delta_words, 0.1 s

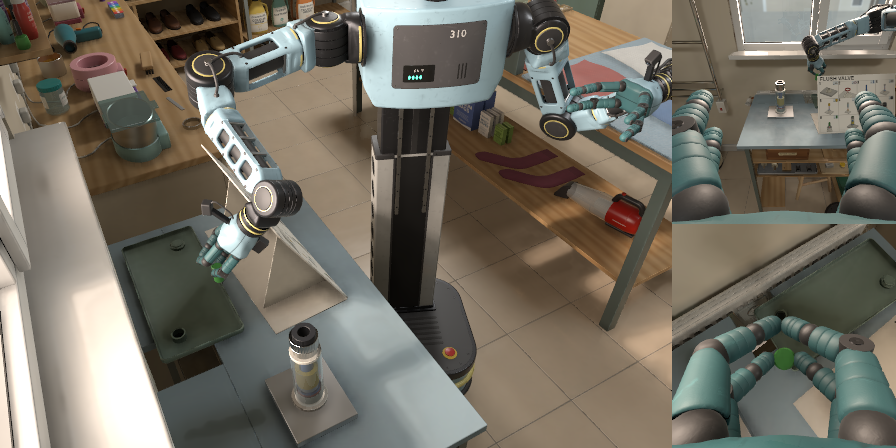R -268 773 807, -67 74 8, 10 -1 99, 0, tips 19 -9 128, 19 6 127, -19 16 130, -19 -16 130. L 490 566 976, -88 7 -47, -47 2 89, 112, tips 19 66 131, 19 -66 131, -19 -66 131, -19 66 131. Base. Camera 1015, -2 65 76, 100 3 0

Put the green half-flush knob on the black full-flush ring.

R right 37 up 16 near 41 ccw 13t500500500i500499499m500489495r500511496 L right 0 tipaway 0 B500500500
